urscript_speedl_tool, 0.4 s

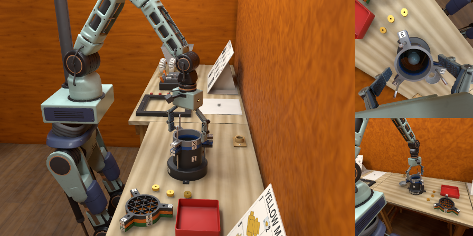R 32 569 1167, 0 100 0, -79 -1 62, 138. Base. Camera 718, 0 39 92, 100 1 0

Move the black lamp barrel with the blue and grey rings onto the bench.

speedl(in_tool([0.000, 0.000, 0.056, 0.00, 0.00, 0.00]), a=5)
rq_move(0)
set_base([0.000, 0.000, 0.000])
